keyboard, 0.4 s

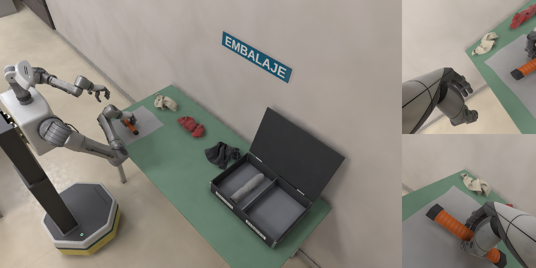R -492 1558 1483, 0 100 0, 75 0 66, 26, tips 15 29 134, 26 71 135, 7 71 135, -11 71 131. L -690 1470 1648, 0 100 0, -73 0 -68, 42, tips 14 -22 134, 25 -80 135, 6 -80 136, -12 -80 132. Base. Camera 1603, 2 75 67, 100 -2 0

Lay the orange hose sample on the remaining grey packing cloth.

R> f17 x15
